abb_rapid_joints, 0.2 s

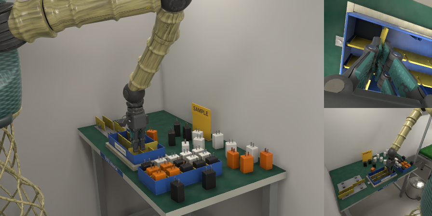R joints 107 47 26 123 -113 -42 100, 518 -297 66, 0 0 -100, 35 94 0, 2. Torso joints 844. Base. Camera -500 -1354 674, 71 64 -29, 66 -75 -5
MoveAbsJ [106.8,47.4,26.1,123.2,-113.0,-41.5,99.9], vmax, fine, tool0;
g_MoveTo 2.2;
Set_torso [844.4];
Set_base [0.0,0.0,0.0];

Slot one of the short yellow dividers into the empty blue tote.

MoveAbsJ [105.3,46.9,26.3,122.3,-113.9,-40.8,100.4], vmax, fine, tool0;
g_MoveTo 0.0;
